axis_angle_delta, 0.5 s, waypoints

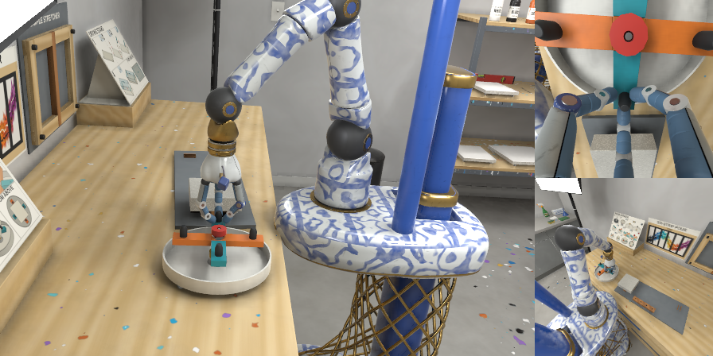R 371 182 950, 0 0 -100, 91 -42 -1, 18, tips 0 -18 146, 15 8 146, -15 8 146. Base. Camera 357 1231 1475, -8 -92 -38, -100 5 8

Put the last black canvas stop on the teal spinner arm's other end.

position: 0.0 0.0 0.7; gripper: 3.4; thumb: 0.0 -0.6 0.1; index: 0.8 0.5 0.1; middle: -0.9 0.6 0.1
base: 0.0 0.0 0.0
